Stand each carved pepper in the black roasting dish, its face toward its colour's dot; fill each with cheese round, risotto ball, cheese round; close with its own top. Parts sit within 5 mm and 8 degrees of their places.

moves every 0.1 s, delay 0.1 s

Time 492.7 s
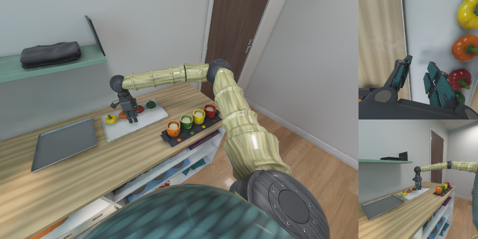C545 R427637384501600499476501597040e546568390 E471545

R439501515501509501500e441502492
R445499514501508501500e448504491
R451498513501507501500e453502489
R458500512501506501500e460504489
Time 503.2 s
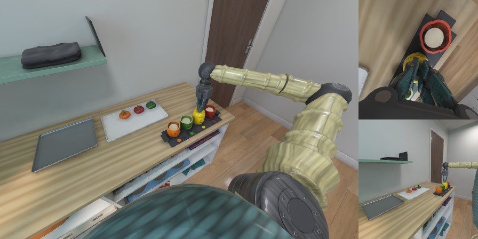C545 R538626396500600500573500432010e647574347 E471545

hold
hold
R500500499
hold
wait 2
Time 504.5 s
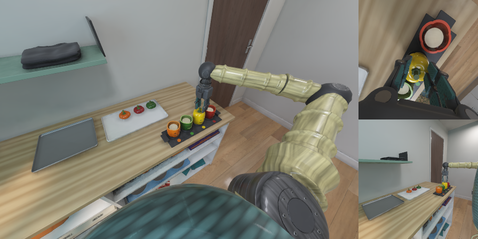C545 R538625396500600500573500432040e647573347 E471545

R488477500500498500500
R473481502500493500500
R459490504500486500500e469487529
R448501505500480500500e460488535
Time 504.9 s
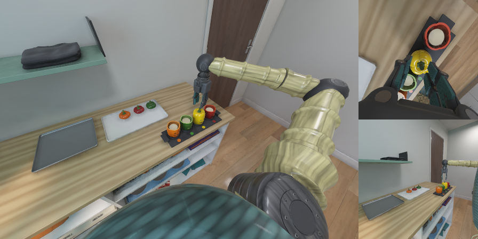C545 R532617397500600500576500435040e642570351 E471545

R442508505500476500500e455490537
R439512505500475500500e450490537
R439514506500474500500e450492534
R440514506500474501500e448496531
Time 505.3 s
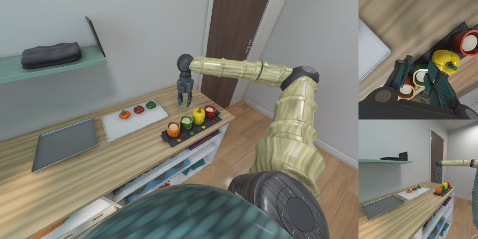C545 R508619399501600499593499464040e623565367 E471545

R440514505500474501500e448497528
R440514505501475501500e447497525
R439513506501475501500e445500523
R440513506501474501500e445502520
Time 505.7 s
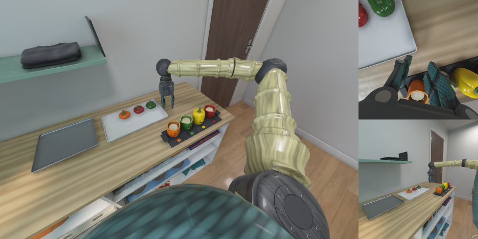C545 R482625402501600499600499502040e599562379 E471545

R440514506501474501500e443505518
R440514505500475501500e442506515
R440514505500474501500e441507512
R441515506501474501500e441508509
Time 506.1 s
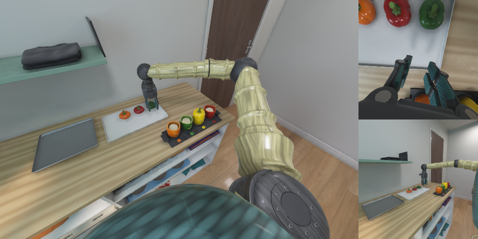C545 R455632404500600499592500540040e573565387 E471545

R440514506501474501500e441508506
R441510506501475501500e442508503
R444505506501476501500e445506500
R449502506501478501500e449505498
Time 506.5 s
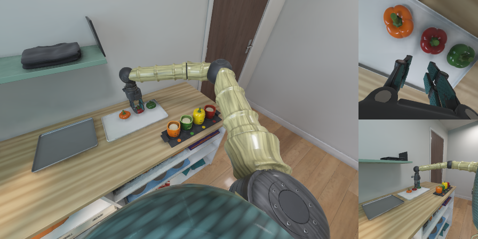C545 R430637407500600499570500572040e548568390 E471545

R454500505501480501500e454504496
R461499504501483501500e460503495
R467500504501486500500e467503494
R473498504501488501500e473501495
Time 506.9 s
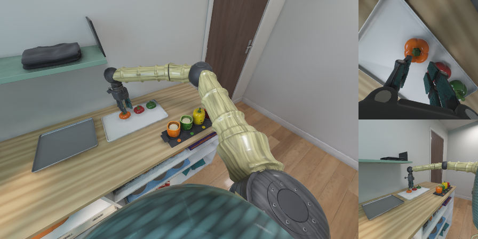C545 R409638408500600499545501589040e527570388 E471545

R479498503501491501500e479502496
R486498502501494500500
R491499501501496500500
R496498501
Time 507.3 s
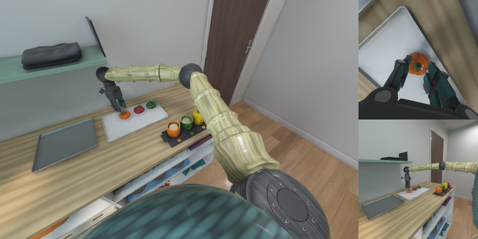C545 R399638410500600499531500595040e516571386 E471545

hold
hold
hold
hold
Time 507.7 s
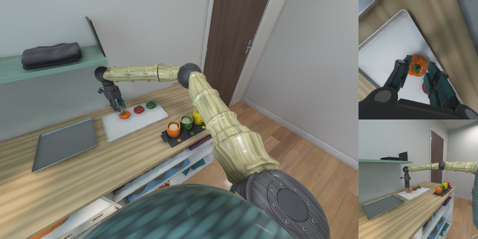C545 R398637410500600500530500595040e516570386 E471545

R500500499
hold
hold
R501500500
hold
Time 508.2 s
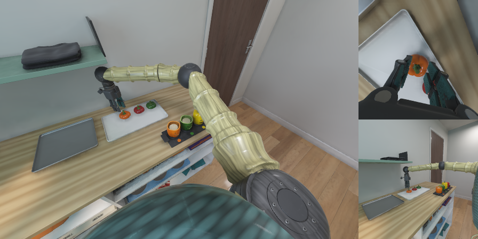C545 R398637410500600500530500595040e516570386 E471545

hold
hold
R500505499
R501510499
R501514500
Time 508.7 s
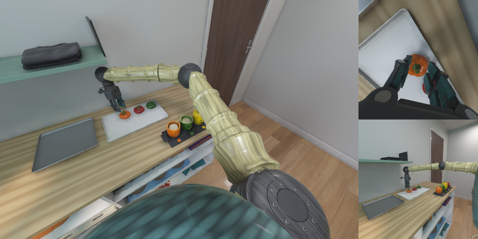C545 R399638410500600500530500595040e516571386 E471545

R501516500
R500514499e501509500
R500509499
R500504500
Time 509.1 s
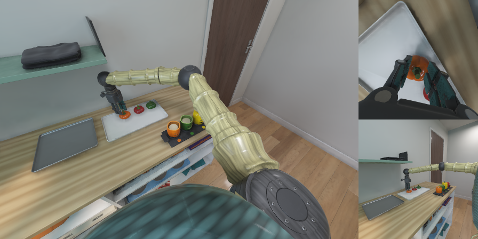C545 R399644409500600500530500595040e516573386 E471545

hold
hold
R500500500500500500467
hold
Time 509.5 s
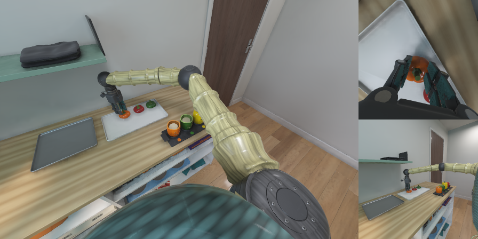C545 R399644410500600500530500595040e516573386 E471545

hold
hold
hold
hold
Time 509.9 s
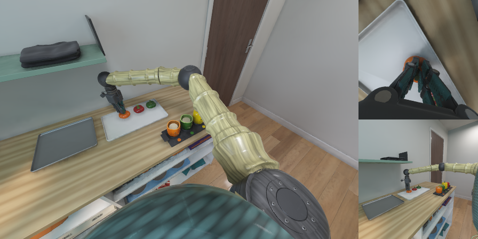C545 R399644410500600500530500595010e516573386 E471545

R500499499500500500496
R500499499500500500504
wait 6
R499499501
hold
hold
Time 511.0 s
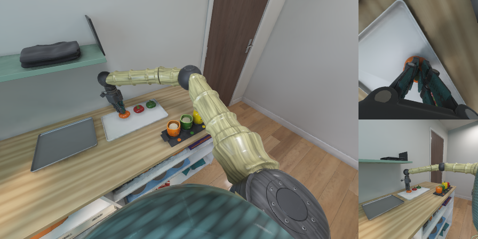C545 R399644410500600500530500595010e516573386 E471545

R500500499
hold
R500499500
R500493499
R501486497
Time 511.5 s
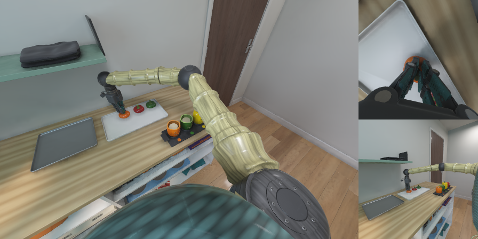C545 R399644410500600500530500595010e516573386 E471545

R505483491500501500500
R511484484500504500500e514492503
R524490473499512500500e528494506
R537495464499520500500e541492507
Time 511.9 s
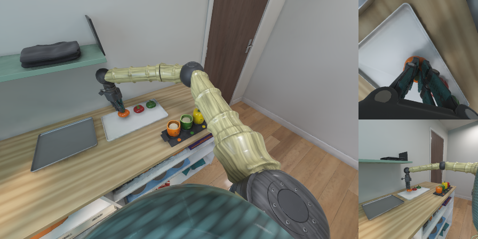C545 R401638406500600501533499594010e520569387 E471545

R549499466499525500500e551491506
R556500472499527500500e556494505
R559497479499527500500e558495503
R558493483499526499500e557493500
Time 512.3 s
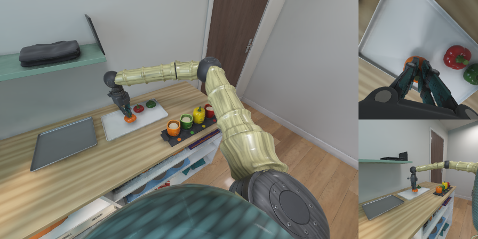C545 R421636392499600501563500578010e541565390 E471545

R558486483498526499500e556489496
R556478483499526499500e556487493
R557472484499525499500e556487490
R556471484499525499500e556487487
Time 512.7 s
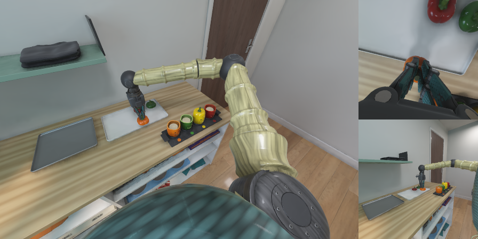C545 R446631385499600501588500548010e566561388 E471545

R555474484499525499500e555490485
R554478485499524499500e554494483
R551486486499523499500
R547495486499521499500
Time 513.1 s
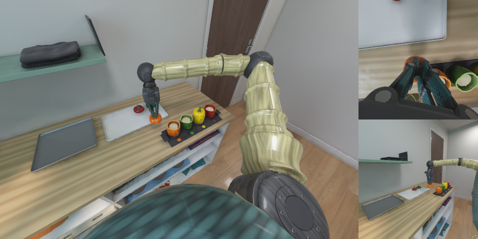C545 R470619378499600501599501513010e591557382 E471545

R541499488499518499500
R535501490499515499500
R527504492500510500500e527508487
R520507494500505500500e519511491
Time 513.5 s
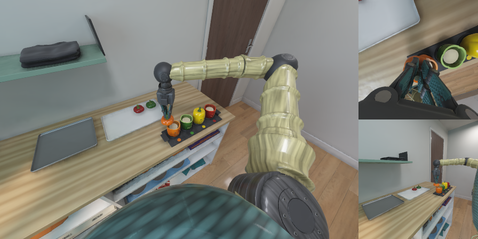C545 R489618373500600500599501485010e609557374 E471545

R512508497
R506506498499501499500
R502503499
hold
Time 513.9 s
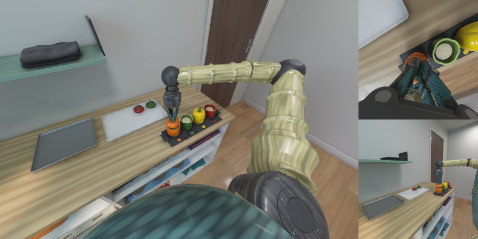C545 R495622371500600500598500480010e615561371 E471545

hold
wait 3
R500503499
R500506498
R500506498
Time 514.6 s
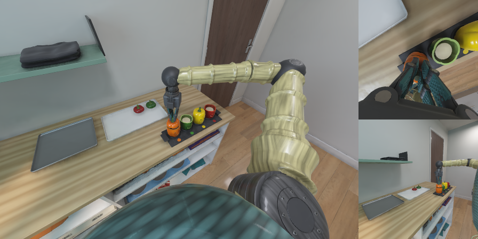C545 R495622371500600500598500480010e615561371 E471545

R500505499
R500504500
R500503500
hold
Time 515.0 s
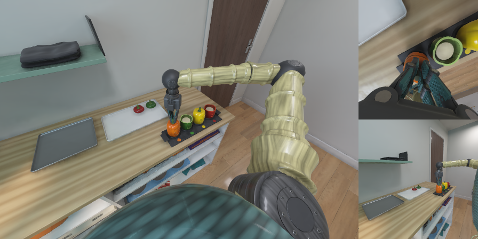C545 R495625371500600499598500480010e615562371 E471545

hold
R499500499
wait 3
R500499500500500500529
hold
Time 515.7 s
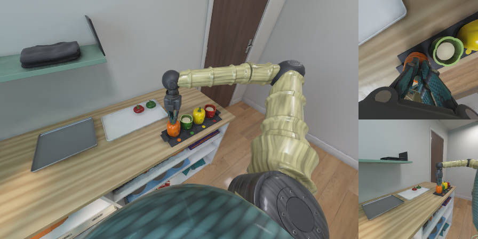C545 R495626371500600500598500480010e615562371 E471545

hold
hold
hold
hold
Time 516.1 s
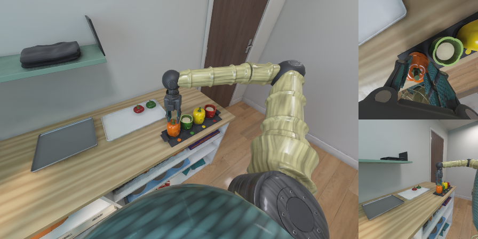C545 R495625371500600499598500480039e615562371 E471545

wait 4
R499494499
R498486500
R496479503
R491476507500501500500
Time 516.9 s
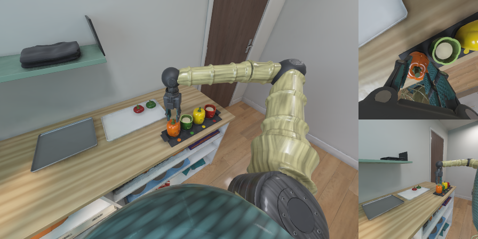C545 R495622371500600500598500480039e615561371 E471545

R480482516500504500500e480492509
R468492525500507500500e469493515
R459505533500510500500e460495519
R455513537501512500500e454498520
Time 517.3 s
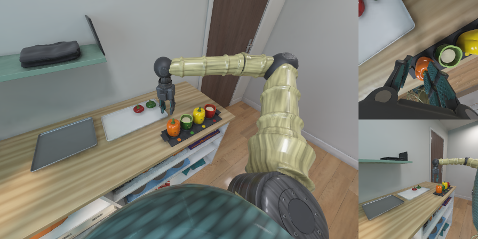C545 R484615380500600499596500473039e607556375 E471545

R454517537501513500500e453501519
R453517538501514500500e451504518
R453518538501513501500e452504515
R453518538501513501500e451504513
